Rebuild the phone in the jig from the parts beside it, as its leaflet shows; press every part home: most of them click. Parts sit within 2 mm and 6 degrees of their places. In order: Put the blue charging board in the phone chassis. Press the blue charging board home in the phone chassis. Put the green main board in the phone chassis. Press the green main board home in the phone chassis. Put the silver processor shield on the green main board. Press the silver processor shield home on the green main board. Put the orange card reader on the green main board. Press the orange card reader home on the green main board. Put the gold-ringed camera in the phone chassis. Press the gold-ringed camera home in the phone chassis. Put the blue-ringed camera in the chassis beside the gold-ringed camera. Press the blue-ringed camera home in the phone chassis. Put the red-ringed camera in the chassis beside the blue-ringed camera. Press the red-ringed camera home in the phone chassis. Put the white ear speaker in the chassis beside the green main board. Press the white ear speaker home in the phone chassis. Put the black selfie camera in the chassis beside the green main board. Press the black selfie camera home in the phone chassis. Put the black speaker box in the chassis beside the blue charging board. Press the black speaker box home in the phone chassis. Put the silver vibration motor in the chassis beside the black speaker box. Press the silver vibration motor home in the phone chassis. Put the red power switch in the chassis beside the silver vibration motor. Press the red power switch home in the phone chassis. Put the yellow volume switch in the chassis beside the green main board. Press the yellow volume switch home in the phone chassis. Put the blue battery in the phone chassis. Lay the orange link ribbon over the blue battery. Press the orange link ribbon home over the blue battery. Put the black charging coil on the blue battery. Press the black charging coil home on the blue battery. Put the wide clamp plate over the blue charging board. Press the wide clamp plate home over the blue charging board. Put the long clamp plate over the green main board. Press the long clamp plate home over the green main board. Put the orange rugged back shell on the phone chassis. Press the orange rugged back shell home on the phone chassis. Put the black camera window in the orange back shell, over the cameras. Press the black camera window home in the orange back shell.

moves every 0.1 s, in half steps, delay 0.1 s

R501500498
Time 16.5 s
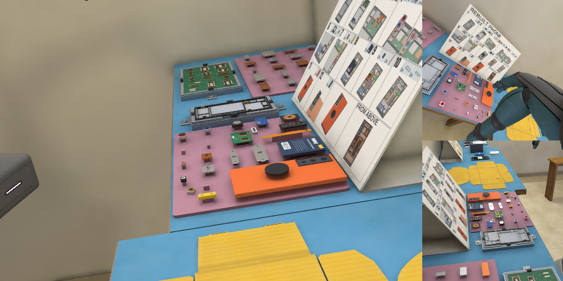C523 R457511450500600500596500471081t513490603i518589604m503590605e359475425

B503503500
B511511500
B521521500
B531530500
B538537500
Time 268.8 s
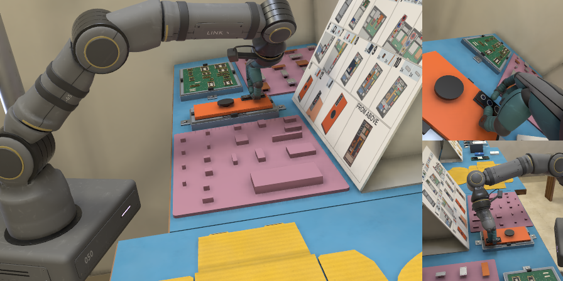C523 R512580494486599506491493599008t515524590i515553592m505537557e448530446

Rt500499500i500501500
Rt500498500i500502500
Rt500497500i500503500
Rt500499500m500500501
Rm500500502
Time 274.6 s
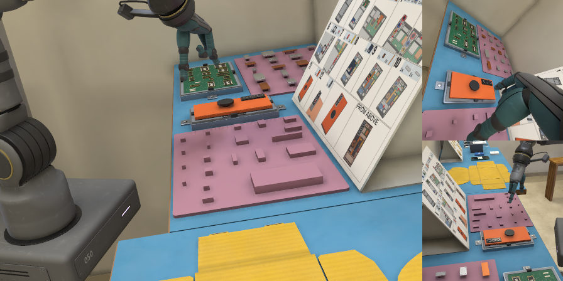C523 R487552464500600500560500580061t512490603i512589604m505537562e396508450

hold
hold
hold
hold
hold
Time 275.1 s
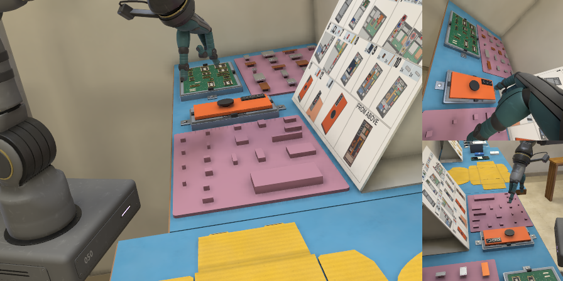C523 R487552464500600500560500580061t512490603i512589604m505537562e396508450

done
